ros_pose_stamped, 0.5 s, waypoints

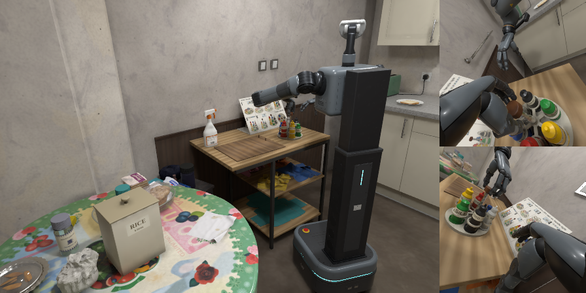R 707 -160 135, 7 28 -96, 26 92 29, 96, tips 17 -13 122, 29 106 123, 6 107 125, -18 107 121. L 577 62 183, -1 0 -100, -71 71 1, 44, tips 17 -16 123, 26 -77 125, 6 -77 125, -13 -40 67. Base. Camera -1325 985 762, 91 -18 -37, -21 -98 -5
right_pose: {position: {x: 0.7066, y: -0.1604, z: 0.1351}, orientation: {x: 0.135, y: 0.980, z: 0.145, w: 0.017}}
right_gripper: {position: 0.0960}
right_thumb: {thumb_x: 0.0167, thumb_y: -0.0128, thumb_z: 0.1217}
right_index: {index_x: 0.0291, index_y: 0.1064, index_z: 0.1233}
right_middle: {middle_x: 0.0056, middle_y: 0.1069, middle_z: 0.1248}
right_ring: {ring_x: -0.0180, ring_y: 0.1073, ring_z: 0.1210}
left_pose: {position: {x: 0.5769, y: 0.0621, z: 0.1830}, orientation: {x: 0.383, y: -0.924, z: -0.003, w: 0.002}}
left_gripper: {position: 0.0441}
left_thumb: {thumb_x: 0.0168, thumb_y: -0.0163, thumb_z: 0.1235}
left_index: {index_x: 0.0263, index_y: -0.0769, index_z: 0.1251}
left_middle: {middle_x: 0.0056, middle_y: -0.0770, middle_z: 0.1247}
left_ring: {ring_x: -0.0131, ring_y: -0.0403, ring_z: 0.0667}
base: {forward: 0.0000, left: 0.0000, turn_left: 0.000}

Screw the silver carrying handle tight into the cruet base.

right_pose: {position: {x: 0.7068, y: -0.1608, z: 0.1349}, orientation: {x: 0.136, y: 0.980, z: 0.145, w: 0.017}}
right_gripper: {position: 0.0955}
right_thumb: {thumb_x: 0.0168, thumb_y: -0.0129, thumb_z: 0.1223}
right_index: {index_x: 0.0291, index_y: 0.1065, index_z: 0.1233}
right_middle: {middle_x: 0.0056, middle_y: 0.1071, middle_z: 0.1248}
right_ring: {ring_x: -0.0185, ring_y: 0.1072, ring_z: 0.1210}
left_pose: {position: {x: 0.5783, y: 0.0608, z: 0.1837}, orientation: {x: 0.457, y: -0.890, z: 0.000, w: -0.001}}
left_gripper: {position: 0.0439}
left_thumb: {thumb_x: 0.0169, thumb_y: -0.0162, thumb_z: 0.1235}
left_index: {index_x: 0.0262, index_y: -0.0773, index_z: 0.1246}
left_middle: {middle_x: 0.0056, middle_y: -0.0768, middle_z: 0.1247}
left_ring: {ring_x: -0.0131, ring_y: -0.0403, ring_z: 0.0668}
